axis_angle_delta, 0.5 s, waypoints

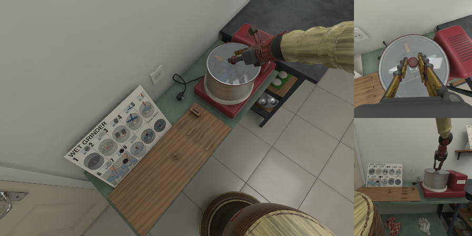R 667 -426 279, 63 -10 -77, -15 -99 1, 31. Base. Camera 345 84 951, 36 -18 -91, -63 -77 -10

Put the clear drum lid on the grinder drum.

position: 0.0 -0.1 -0.2; rotation: -0.97 0.22 0.05 0.6; gripper: 6.4
base: 0.1 0.1 0.0
